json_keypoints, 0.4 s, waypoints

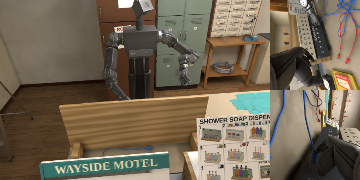R 675 -40 71, 70 4 -71, -3 100 2, 5, tips 14 26 90, 15 50 92, 6 38 52, -9 36 47, -19 36 42. L 468 306 247, 56 46 -68, -64 77 0, 16, tips 14 -20 91, 14 -60 91, 6 -36 62, -8 -34 55, -18 -33 50. Base. Camera 1678 -137 1019, -84 4 -54, 7 100 -4
{"right": {"points": [591.1, -44.3, 156.4, 675.7, -52.2, 70.8, 675.0, -27.6, 71.3], "thumb": [14.3, 26.4, 90.4], "index": [15.1, 49.6, 92.2], "middle": [5.7, 37.6, 52.0], "ring": [-9.0, 36.5, 46.5], "little": [-18.6, 35.7, 41.9]}, "left": {"points": [400.3, 250.1, 329.5, 456.6, 319.5, 247.3, 479.3, 292.0, 247.4], "thumb": [14.2, -19.6, 90.9], "index": [13.9, -59.8, 91.3], "middle": [5.6, -36.0, 61.9], "ring": [-8.1, -34.3, 55.2], "little": [-17.9, -32.9, 49.9]}, "base": [0.0, 0.0, 0.000]}

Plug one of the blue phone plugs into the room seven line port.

{"right": {"points": [598.1, -43.8, 156.2, 682.8, -49.7, 70.8, 682.2, -29.8, 71.2], "thumb": [16.7, 43.8, 80.9], "index": [19.1, 32.0, 79.5], "middle": [5.7, 38.3, 52.2], "ring": [-8.7, 36.2, 46.8], "little": [-18.6, 34.7, 42.9]}, "left": {"points": [401.0, 250.3, 329.3, 457.1, 319.7, 247.1, 479.9, 292.0, 247.1], "thumb": [14.3, -19.6, 90.8], "index": [13.7, -60.4, 90.9], "middle": [5.6, -36.0, 62.0], "ring": [-8.2, -34.4, 54.7], "little": [-17.6, -32.9, 49.3]}, "base": [0.1, 0.0, 0.000]}
